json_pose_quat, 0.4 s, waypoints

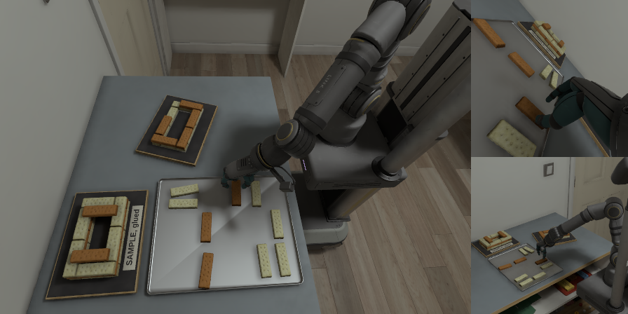R 416 230 45, 2 0 -100, 100 -6 2, 19, tips 13 17 105, 13 61 106, 5 37 63. Base. Camera 472 525 631, -9 -54 -83, -100 7 6
{"arm": {"position": [0.416, 0.230, 0.045], "rotation": [0.007, 0.728, 0.686, 0.004], "gripper": 0.019, "thumb": [0.013, 0.017, 0.105], "index": [0.013, 0.061, 0.106], "middle": [0.005, 0.037, 0.063]}, "base": [0.000, 0.000, 0.000]}

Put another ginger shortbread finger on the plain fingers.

{"arm": {"position": [0.412, 0.234, 0.018], "rotation": [0.005, 0.725, 0.689, 0.009]}}
